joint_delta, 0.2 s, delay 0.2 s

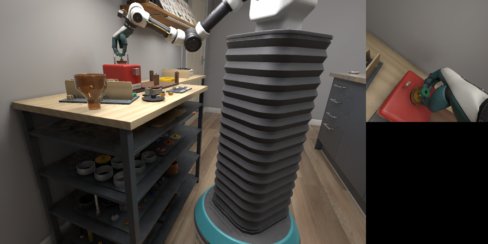R joints 26 38 86 11 -86 43, 503 -550 1046, 0 0 -100, 64 -77 0, 17, tips 15 31 124, 24 63 125, 5 63 125, -10 43 56, -22 42 51. Torso joints 454. Base. Camera 720 560 1025, -46 -83 -32, -88 48 2

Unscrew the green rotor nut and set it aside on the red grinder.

R531494477501500470485t502523492i498490496m500488495r500500500l500500500 B500500500
